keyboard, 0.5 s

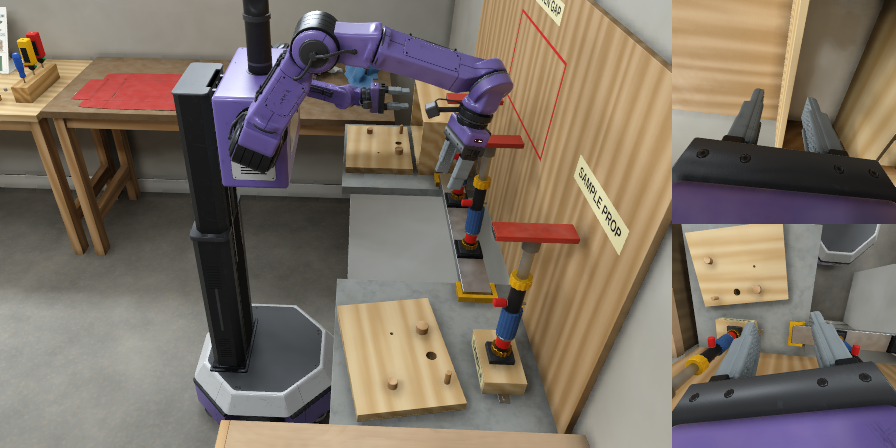R 248 621 1000, -24 97 -6, -22 0 98, 59. L 251 805 1788, 100 0 -6, 0 100 5, 46. Base. Camera 1808, 1 60 80, 100 -1 0

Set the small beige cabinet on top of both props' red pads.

L> d7 f2 w2
